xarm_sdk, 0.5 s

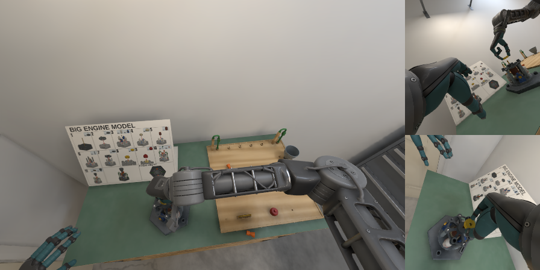R 406 106 174, 1 0 -100, 51 86 0, 15, tips 16 25 124, 15 64 125, 6 45 63, -10 42 56. L 299 376 150, 64 -42 -64, -55 34 -76, 96, tips 15 12 123, 21 -106 124, 4 -106 125, -13 -107 122. Base. Camera 235 -9 721, 62 -8 -78, -12 -99 0
right.set_servo_cartesian([405.5, 105.6, 174.5, 179.8, 0.4, 149.4])
right.set_gripper_position(129)
right.move_thumb(15.7, 24.9, 124.1)
right.move_index(15.3, 64.1, 125.2)
right.move_middle(6.5, 44.8, 63.2)
right.move_ring(-10.2, 42.5, 55.9)
left.set_servo_cartesian([298.6, 376.1, 149.9, -130.1, -0.8, -122.9])
left.set_gripper_position(850)
left.move_thumb(15.1, 12.0, 123.1)
left.move_index(21.1, -105.7, 124.2)
left.move_middle(4.0, -106.2, 125.3)
left.move_ring(-12.5, -106.9, 121.5)
base.move(0.0, 0.0, 0.0)

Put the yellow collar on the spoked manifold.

right.set_servo_cartesian([404.1, 106.9, 173.1, 179.8, 0.3, 149.4])
right.set_gripper_position(0)
right.move_thumb(17.1, 39.0, 121.0)
right.move_index(17.4, 50.1, 121.0)
right.move_ring(-10.2, 42.5, 55.8)
left.set_servo_cartesian([298.8, 375.6, 150.0, -130.1, -0.8, -122.9])
base.move(-0.2, 0.0, 0.0)
